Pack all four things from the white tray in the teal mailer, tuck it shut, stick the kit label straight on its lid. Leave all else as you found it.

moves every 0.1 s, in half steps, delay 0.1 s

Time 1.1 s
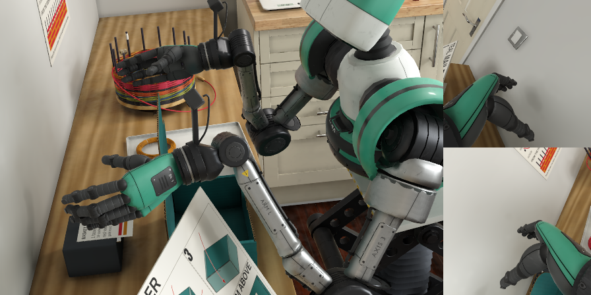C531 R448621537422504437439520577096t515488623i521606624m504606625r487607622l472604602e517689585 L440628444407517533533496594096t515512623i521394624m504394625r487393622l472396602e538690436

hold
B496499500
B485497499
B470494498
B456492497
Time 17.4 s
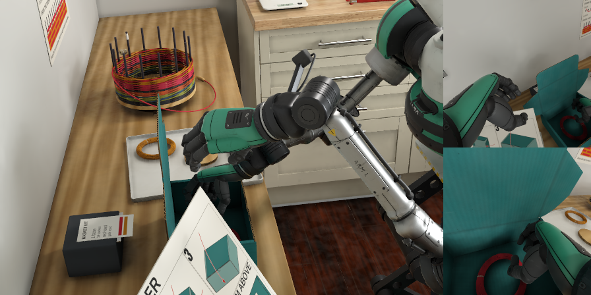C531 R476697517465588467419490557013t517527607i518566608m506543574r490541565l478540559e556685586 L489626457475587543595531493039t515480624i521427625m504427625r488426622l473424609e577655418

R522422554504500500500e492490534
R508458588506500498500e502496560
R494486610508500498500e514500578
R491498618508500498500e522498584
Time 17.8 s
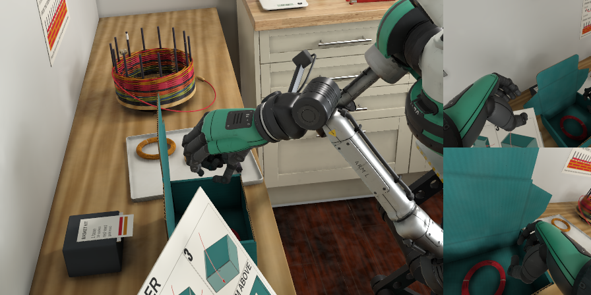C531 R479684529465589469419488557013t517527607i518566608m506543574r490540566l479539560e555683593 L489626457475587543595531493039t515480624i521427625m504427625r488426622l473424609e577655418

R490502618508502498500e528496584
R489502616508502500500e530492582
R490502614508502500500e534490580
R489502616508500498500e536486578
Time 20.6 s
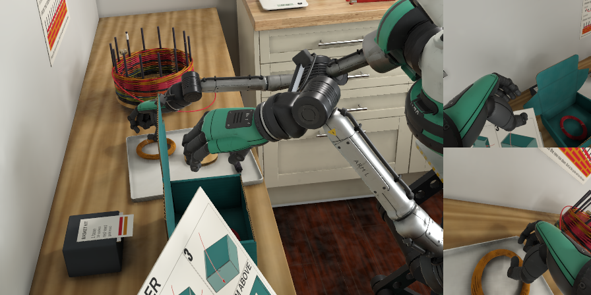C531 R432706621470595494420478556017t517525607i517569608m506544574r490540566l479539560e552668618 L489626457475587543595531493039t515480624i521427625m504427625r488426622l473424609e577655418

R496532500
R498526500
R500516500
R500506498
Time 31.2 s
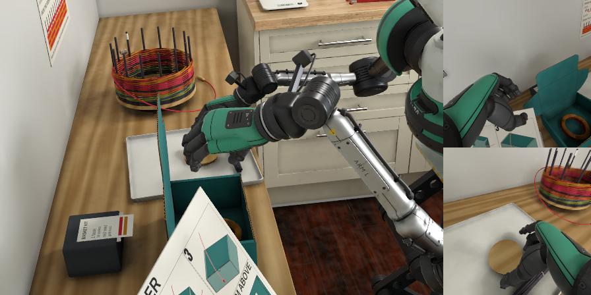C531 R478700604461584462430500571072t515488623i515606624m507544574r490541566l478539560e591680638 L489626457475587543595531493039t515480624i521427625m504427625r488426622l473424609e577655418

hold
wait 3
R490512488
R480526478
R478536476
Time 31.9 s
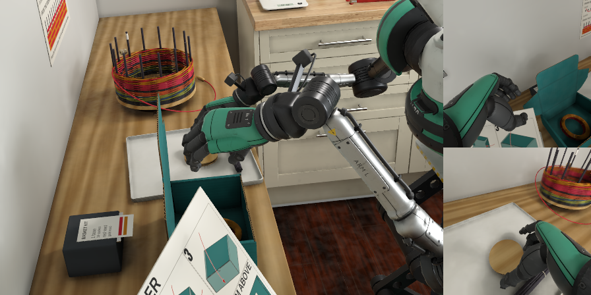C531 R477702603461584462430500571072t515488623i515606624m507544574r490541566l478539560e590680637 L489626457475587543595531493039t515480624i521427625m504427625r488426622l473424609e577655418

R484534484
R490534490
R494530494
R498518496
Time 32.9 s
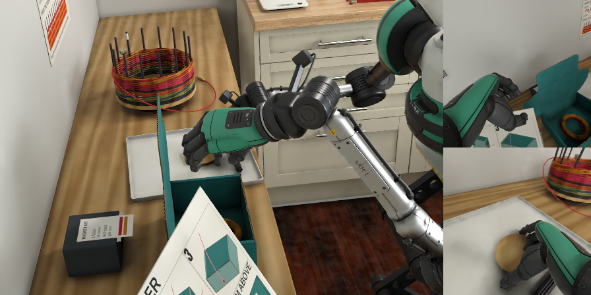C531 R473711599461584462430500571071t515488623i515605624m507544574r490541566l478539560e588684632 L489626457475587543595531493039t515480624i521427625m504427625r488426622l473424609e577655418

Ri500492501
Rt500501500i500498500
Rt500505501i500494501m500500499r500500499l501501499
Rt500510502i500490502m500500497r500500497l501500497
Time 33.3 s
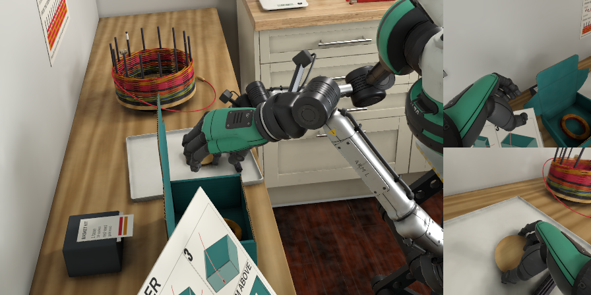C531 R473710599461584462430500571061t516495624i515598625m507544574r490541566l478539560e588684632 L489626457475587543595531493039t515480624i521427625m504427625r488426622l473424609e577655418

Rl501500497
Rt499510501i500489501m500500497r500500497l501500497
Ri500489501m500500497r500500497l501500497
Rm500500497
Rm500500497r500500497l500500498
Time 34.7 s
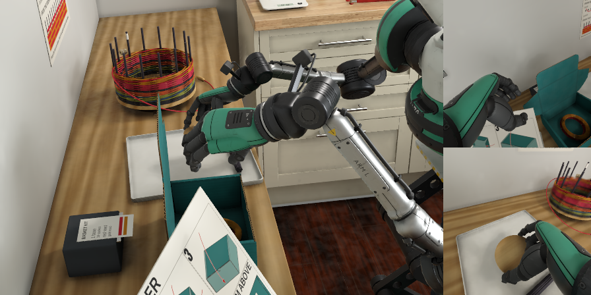C531 R475687592465584458424500564059t515496624i515596625m507544563r490541557l479540551e581679634 L489626457475587543595531493039t515480624i521427625m504427625r488426622l473424609e577655418

R512474388500488500500r500501499l500501500e450510458
R513488382500490500500
R513496382500490500500
R513500382498488500500
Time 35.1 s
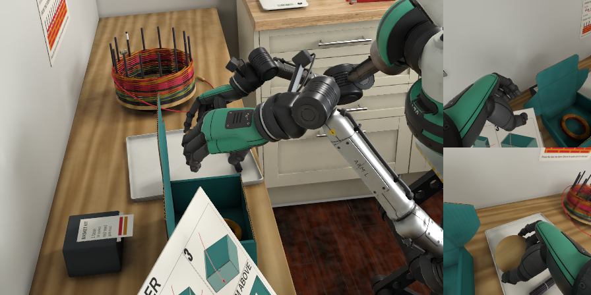C531 R477680571469584456418500557059t515496624i515596625m507545562r490542556l478542551e571680627 L489626457475587543595531493039t515480624i521427625m504427625r488426622l473424609e577655418

R513500382498488500500
R512500382498490500500
R514498382500490500500e460504430
R515498382500490500500e462498430
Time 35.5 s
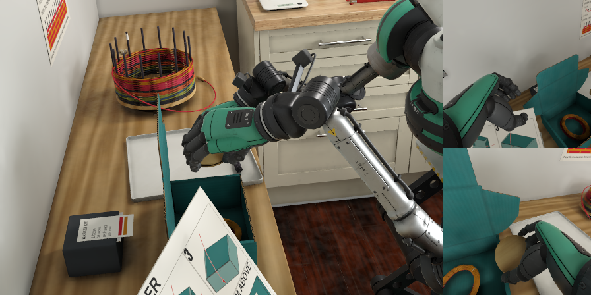C531 R480680547472584453414500551060t515496624i515596625m507545562r490542556l478542551e563683613 L489626457475587543595531493039t515480624i521427625m504427625r488426622l473424609e577655418

R513498382500490500500e466496426
R512500384500490500500e472496424
R510514392500492502500e480498430
R508530410498492502500e486496452
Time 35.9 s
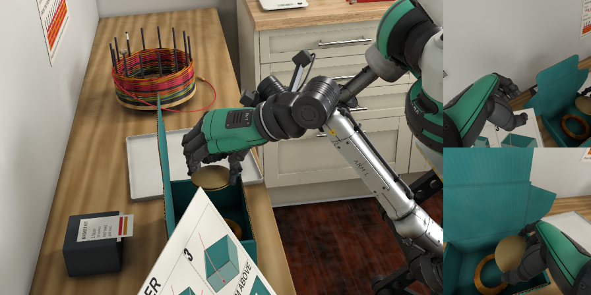C531 R482680523476584452411500545060t515496624i515596625m507545562r490542556l478542551e556683598 L489626457475587543595531493039t515480624i521427625m504427625r488426622l473424609e577655418

R502556446e500504482
R496570480e514512502
R496576498e522518508
R496566502500500500500e520516508
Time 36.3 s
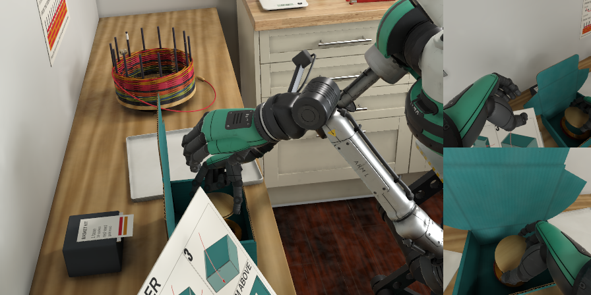C531 R483690510477584451409500542060t515496624i515596625m507545562r490542556l478542551e555684592 L489626457475587543595531493039t515480624i521427625m504427625r488426622l473424609e577655418

R498552502e516512506
R500540500e512510504
R500522500
hold
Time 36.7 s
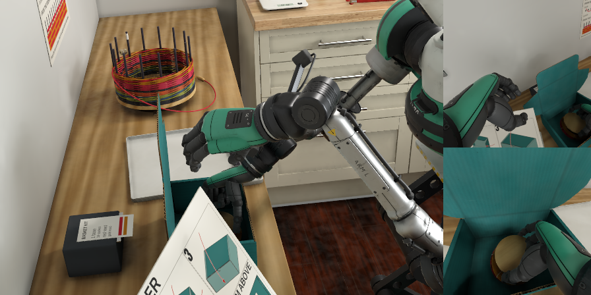C531 R482701510477584451409500542060t515496624i515596625m507545562r490542556l478542551e559686594 L489626457475587543595531493039t515480624i521427625m504427625r488426622l473424609e577655418

R500498502
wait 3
Rt500507501i500493501
Rt500502500i500498500
Rt500499500i500501500
Rt500499500i500501500
Rt500498500i500502500
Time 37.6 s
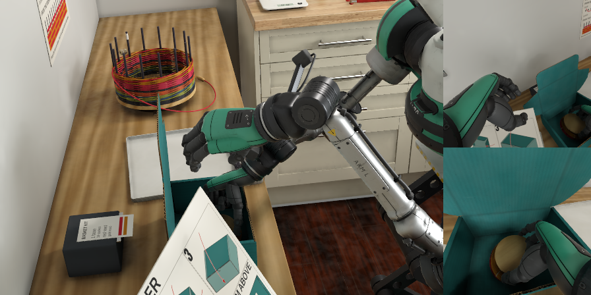C531 R482702511477584451409500542061t515495624i515597625m507545562r490542556l478542551e559687594 L489626457475587543595531493039t515480624i521427625m504427625r488426622l473424609e577655418

Rt500498500i500502500
Rt500495499i500506499m500499502r500499502l500499501
Rm500499507l500498504
Rt500497500m500499509r500498506l501497504
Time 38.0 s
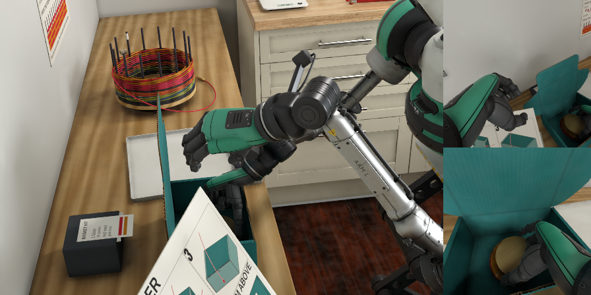C531 R482702511477584451409500542067t515491623i515602624m507544563r490542557l478541552e559687594 L489626457475587543595531493039t515480624i521427625m504427625r488426622l473424609e577655418

Ri500501500m500499507r500499504l501499505
Rm500500505
Rr500500502l500500503
Rr500500502
Rm500500501r500500502l500500502
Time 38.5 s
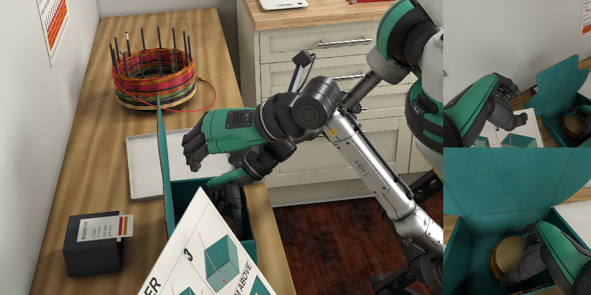C531 R482702511477584451409500542070t515489623i515604624m507544573r490540563l478539558e559687594 L489626457475587543595531493039t515480624i521427625m504427625r488426622l473424609e577655418

Rr500500502
Rr500500502
Rr500500502
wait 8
R500470500t500506501i500492501
R498438502t500512501i500487501
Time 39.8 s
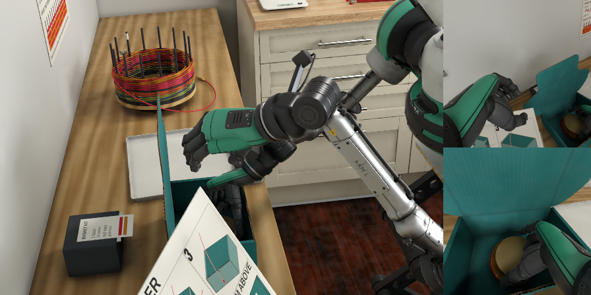C531 R482702511477584451409500542070t515489623i515604624m507543574r490540566l478539559e559687594 L489626457475587543595531493039t515480624i521427625m504427625r488426622l473424609e577655418

R498408510500498500500t500514499i500485496
R500408526502496502500t500512495i500487490e472472512
R506434560504490502500t500510489i501487483
R514470594506484504500t500511484i501489487
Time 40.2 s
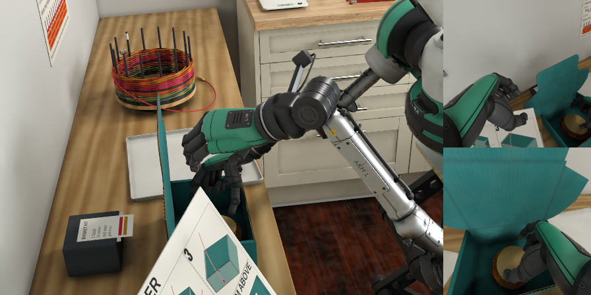C531 R482687513477584450409499541045t515504623i515586621m507543574r490540566l478539559e555683594 L489626457475587543595531493039t515480624i521427625m504427625r488426622l473424609e577655418

R519494614508480504500t500510487i501491493
R522500616508480506500t500508492i500497498
R522502616506482506500t500503498i500497500e556480618
R522504614506482504500t501505499i500498500
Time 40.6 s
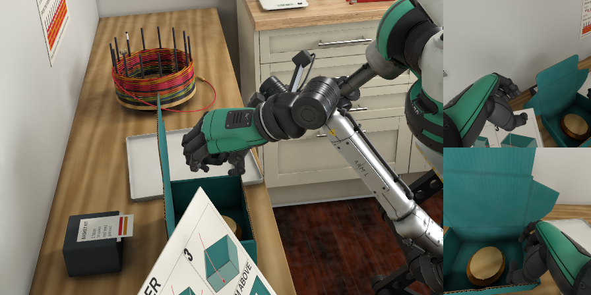C531 R485683533480585452405494530026t516517607i516573608m507543574r490540566l478539559e561682613 L489626457475587543595531493039t515480624i521427625m504427625r488426622l473424609e577655418

R519502616506480504500t500502499i500498499
R520502616506480504500t501507499i501493498m500500498r500500498l501500498
R521502616508482504500t500501500i500499500m499500500r500499500l501500500
R522504614508482504500t500502500i500497500m500500499r500500499l501500500
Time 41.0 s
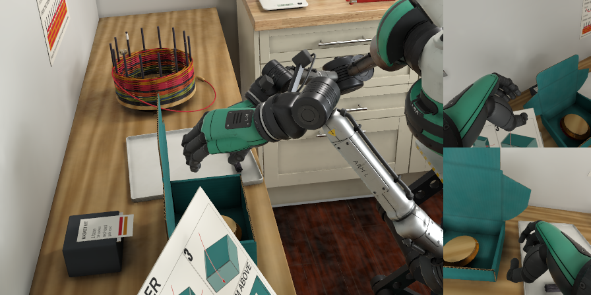C531 R489684556483587453402490517020t516522606i517570607m507544574r490540566l478539559e575674636 L489626457475587543595531493039t515480624i521427625m504427625r488426622l473424609e577655418

R520510614506482506500t500499500i499504501m500500501r500500501l500500501e582382592
R518516612506482506500m500500501l500500501e574354580
R512524596506484504500e548344556
R506528574506486504500e508324528
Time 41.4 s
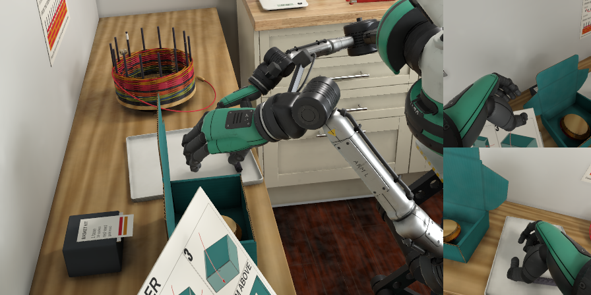C531 R494686579485589456401485504020t516523606i517571607m506543574r490540566l479539559e591652654 L489626457475587543595531493039t515480624i521427625m504427625r488426622l473424609e577655418

R504532560504488502500e482328504
R502542566504486502500e474358488
R502558578506484504500e458388474
R500562580506486506500
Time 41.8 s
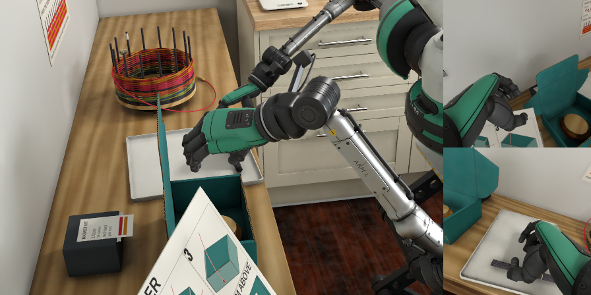C531 R495693592488590458402484493020t516523606i517572608m506543574r490540566l479539560e590620657 L489626457475587543595531493039t515480624i521427625m504427625r488426622l473424609e577655418

R500552564506488504500
R500534538504492502500
R498514516
hold
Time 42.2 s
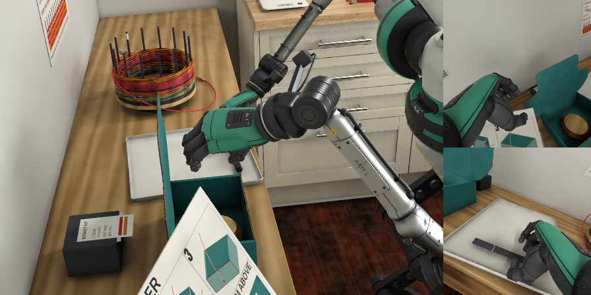C531 R494703605489591460403481484020t516523606i517572608m506543574r490540566l479539560e580608651 L489626457475587543595531493039t515480624i521427625m504427625r488426622l473424609e578655418

R500498500500500500500
hold
hold
R496514492
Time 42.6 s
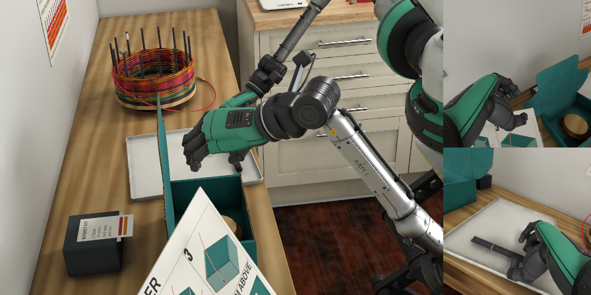C531 R494704605489591460403481483020t516523606i517572608m506543574r490540566l479539560e579607650 L489626457475587543595531493039t515480624i521427625m504427625r488426622l473424609e577655418

R494528486
R494538486
R496536490
R498532494
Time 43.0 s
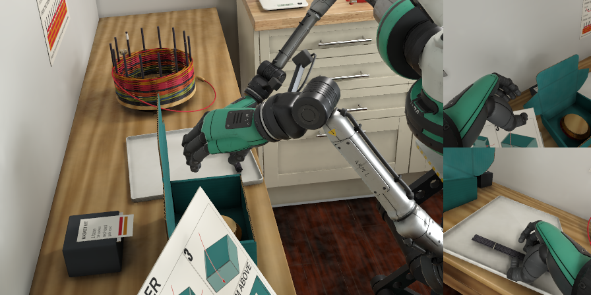C531 R493708603490591460403481483020t516523606i517572608m506543574r490540566l479539560e579614652 L489626457475587543595531493039t515480624i521427625m504427625r488426622l473424609e577655418

R500526498
R502524500
Rt499500501
hold
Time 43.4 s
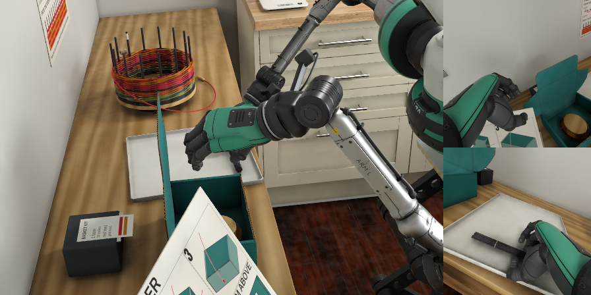C531 R493711603490591460403482483021t517522606i517572608m506543574r490540566l479539560e577617652 L490625457475587543595531493039t515480624i521427625m504427625r488426622l473424609e578655418

hold
hold
R506514498
R506508498
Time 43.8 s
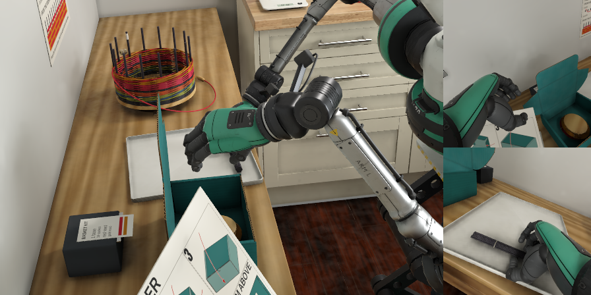C531 R492711603491592461403483483022t518521607i517572608m506543574r490540566l479539560e576615651 L489626457475587543595531493039t515480624i521427625m504427625r488426622l473424609e578655418

R504506498t497501499
hold
hold
hold
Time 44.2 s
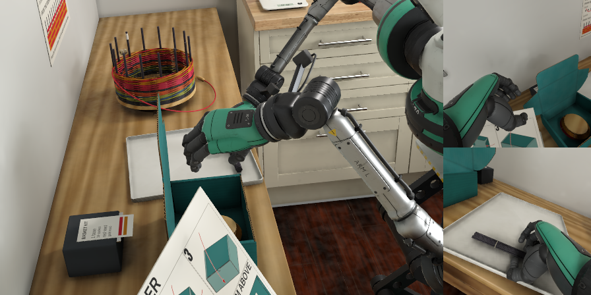C531 R493711602491592461403483483021t516522606i517572608m506543574r490540566l479539560e577616652 L489626457475587543595531493039t515480624i521427625m504427625r488426622l473424609e577655418

Rt499501500
Rt501505500i501495500
hold
Ri501495500
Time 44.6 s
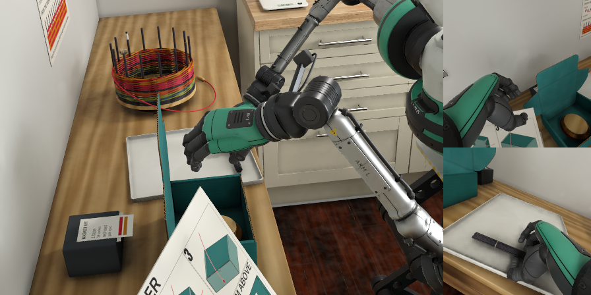C531 R493711602490591461403482483020t516522606i517571608m506543574r490540566l479539560e578617653 L489626457475587543595531493039t515480624i521427625m504427625r488426622l473424609e577655418

Ri500495500
Ri500495500
Rt499503500i500495500
Rt500502500i501495500
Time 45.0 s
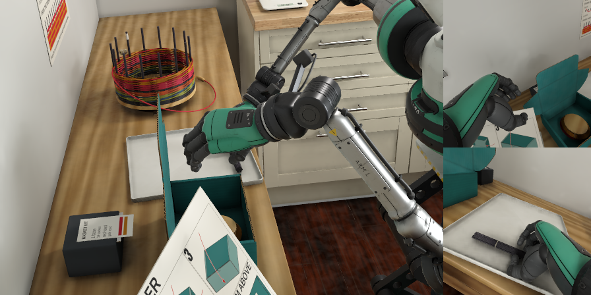C531 R493711602490591460403482483011t518528606i518564608m506543574r490540566l479539560e578617653 L489626457475587543595531493039t515480624i521427625m504427625r488426622l473424609e578655418

Rt500502501i501495500
Rt500502500i501495500
Rt499503500i500495500
Rt500500499i500499499
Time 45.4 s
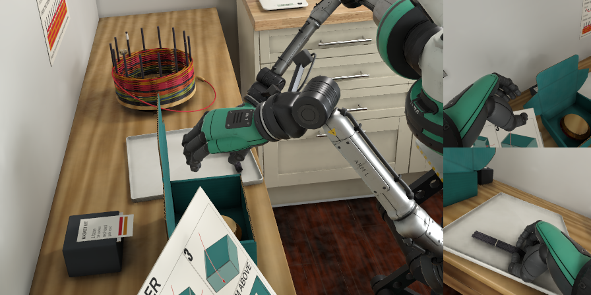C531 R493712602489591460403481483005t518531606i519559608m506543574r490540566l479539560e579619653 L489626457475587543595531493039t515480624i521427625m504427625r488426622l473424609e577655418

Rt500502498i500497497m500500498r500500498l500500498
Rt500503498m500500497r500500497
Rt500504499i501495498m500500497l501500497
Rt500503500m500500497r500500497
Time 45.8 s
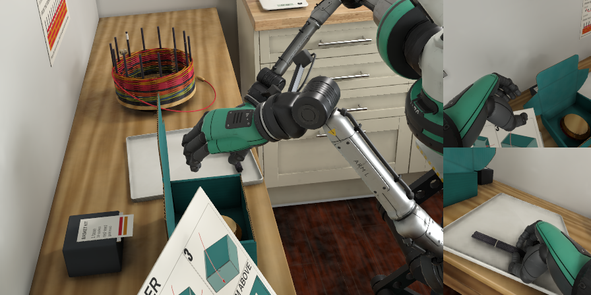C531 R493712602489591460403481483004t518532605i518559607m506543572r490540564l479539558e579619654 L489626457475587543595531493039t515480624i521427625m504427625r488426622l473424609e577655418

Rm500500497r500500497l501501498
Rm500500497r500500497l500500498
R500498500
R500480498m500500497r500501497l500500498
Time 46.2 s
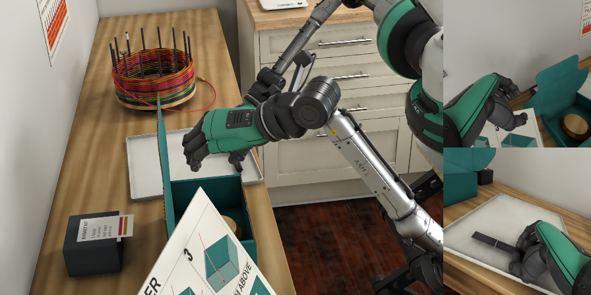C531 R493711602489591460403481483003t518533606i519558608m506544569r490540561l479540555e579619654 L489626457475587543595531493039t515480624i521427625m504427625r488426622l473424609e577655418

R500458498
R500448496500504504500t499503499i500496499m500501498l500501498
R502454496500510506500t500502499m500501498r499501499
R504462490500512506500t500501501i500500502m500500509r500499508l500499506
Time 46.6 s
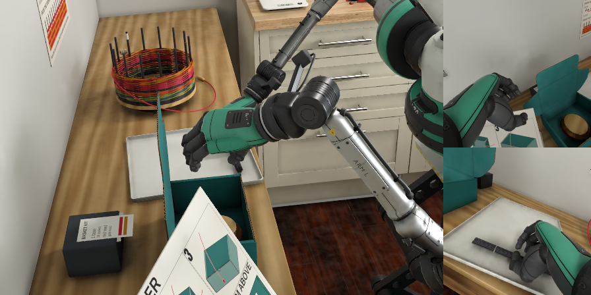C531 R493705602488591460403480484000t518535605i519554606m506544566r490541558l479540553e581614653 L489626457475587543595531493039t515480624i521427625m504427625r488426622l473424609e577655418

R502462486500512506500t500503501i500498501r500499508
R500462482500512506500t499504501i500498501
R498468482500512506500
R500482490500508504500t500504500
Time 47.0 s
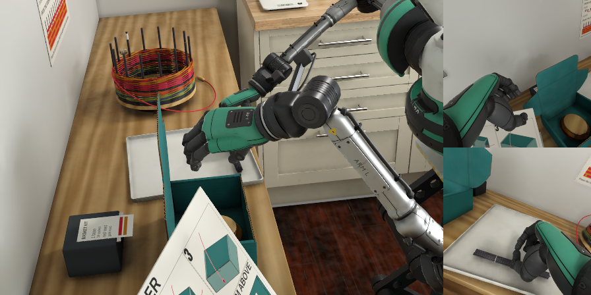C531 R493697600481590462403476493000t518538606i519552608m506543574r490540566l478539559e593625658 L489626457475587543595531493039t515480624i521427625m504427625r488426622l473424609e577655418

Rt501500500
R500500502t501502498i501497498m500500498r500500499l500500499
Rm500500497r500500497l501501498
Rt500503498i500496498m500500497l501500497
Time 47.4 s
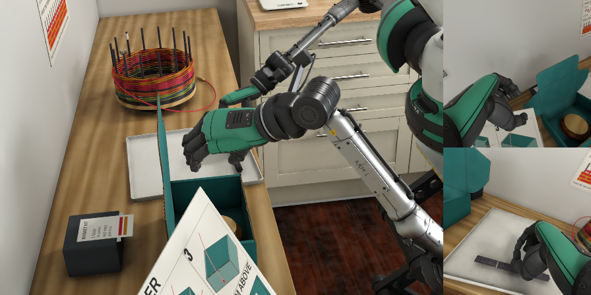C531 R493695599478590462403474496000t518539606i519552608m506544574r490540566l478539559e594625658 L489626457475587543595531493039t515480624i521427625m504427625r488426622l473424609e577655418

Rt500502499i500498499m500500498l501500498
R502506504500498498500t500499500i500501500l500500499
R500516510500494496500t500492502i499510501m500500501r500500501l500500501
R500524514500492496500t499485501i498518500m500500502r500500502l500500502
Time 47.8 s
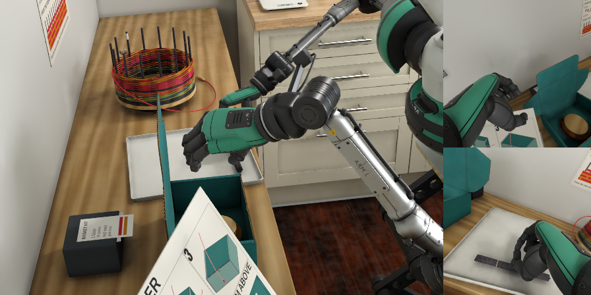C531 R493696600479590462403475495000t518539606i519552608m506544571r490540563l479539556e594625658 L489626457475587543595531493039t515480624i521427625m504427625r488426622l473424609e577655418

R500526516500492496500t499485500i497518500
R502524522500492496500t499490500i498511500m500500502r500500502l500500502
R502524522500492496500t500495500m500500502
R500524520500492496500t500498500
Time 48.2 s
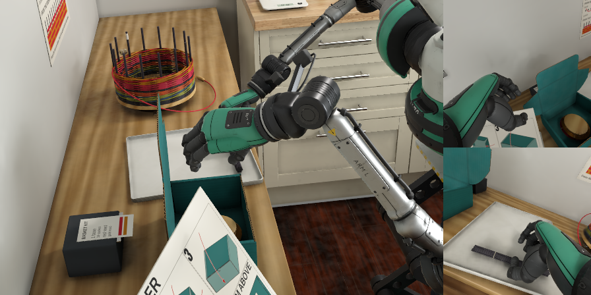C531 R493701603484591461403478490019t517523607i517571608m506544573r490540565l479539559e592624658 L489626457475587543595531493039t515480624i521427625m504427625r488426622l473424609e577655418

R498524514500492496500
R498516502500494496500e426430454
hold
hold
